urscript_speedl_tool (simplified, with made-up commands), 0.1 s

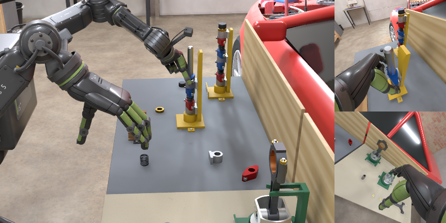R -108 438 747, 0 100 0, 100 0 2, 96, tips 15 -12 123, 21 106 124, 4 106 125, -13 107 122, -28 104 102. L 64 635 1496, 48 88 1, 2 0 -100, 54, tips 15 1 125, 15 -91 126, 6 -45 63, -10 -43 57, -22 -41 51. Base. Camera 816, -1 46 89, 100 2 0

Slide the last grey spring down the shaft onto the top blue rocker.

right: speedl(in_tool([0.000, 0.000, 0.000, 0.00, 0.00, 0.00]), a=5)
right: rq_move(0)
right: set_thumb([0.000, 0.000, 0.000])
right: set_index([0.000, 0.000, 0.000])
right: set_middle([0.000, 0.000, 0.000])
right: set_ring([0.000, 0.000, 0.000])
right: set_little([0.000, 0.000, 0.000])
left: speedl(in_tool([-0.002, -0.006, -0.009, 0.00, 0.00, 0.00]), a=5)
left: rq_move(105)
left: set_thumb([0.002, -0.025, -0.010])
left: set_index([0.000, 0.000, 0.000])
left: set_middle([0.000, -0.006, 0.019])
left: set_ring([0.000, -0.008, -0.016])
left: set_little([0.010, 0.015, 0.037])
set_base([0.000, 0.000, 0.00])
